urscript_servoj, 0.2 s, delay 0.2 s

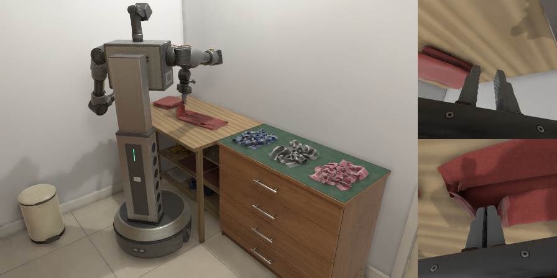R joints 80 24 -102 107 -70 -20 18, 486 -131 912, 14 10 -98, -46 -87 -16, 3. L joints 3 19 -26 123 -7 -86 39, 479 204 896, 59 1 -81, -1 100 0, 22. Torso joints 831. Base. Camera -1811 -829 1670, 89 20 -41, 21 -98 -2
servoj([1.3966, 0.4218, -1.7727, 1.8592, -1.2198, -0.3539, 0.3133]) # right
rq_move(248) # right
servoj([0.0591, 0.3354, -0.4518, 2.1536, -0.1263, -1.5035, 0.6854]) # left
rq_move(205) # left
set_torso([0.831])
set_base([0.000, 0.000, 0.0000])

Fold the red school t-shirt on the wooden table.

servoj([1.4276, 0.5567, -1.7488, 2.0275, -1.2192, -0.3708, 0.3367]) # right
rq_move(252) # right
servoj([0.0577, 0.3327, -0.4474, 2.1528, -0.1260, -1.5029, 0.6805]) # left
set_base([0.000, 0.000, -0.0001])
